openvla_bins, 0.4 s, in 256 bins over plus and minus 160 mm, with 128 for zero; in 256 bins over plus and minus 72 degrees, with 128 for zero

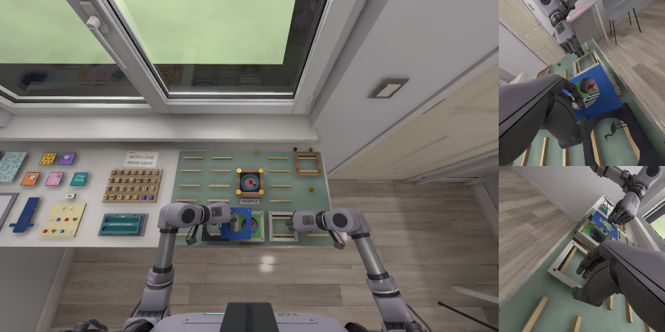R 205 260 716, 0 36 93, -100 0 0, 25, tips 15 27 124, 22 67 125, 5 67 125, -11 40 66, -27 38 59. L -103 228 701, 1 40 91, -98 17 -6, 7, tips 15 -30 108, 22 -59 109, 5 -44 66, -12 -42 58, -28 -40 53. Base. Head 0 69. Camera 814, 0 -36 -93

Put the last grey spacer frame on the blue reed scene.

128 128 128 128 128 128 65 128 128 128 128 128 128 128 128 128 128 128 128 128 128 128 152 136 127 127 128 128 0 128 128 128 128 128 128 128 128 128 128 128 128 128 128 128 128 128 128 128 128
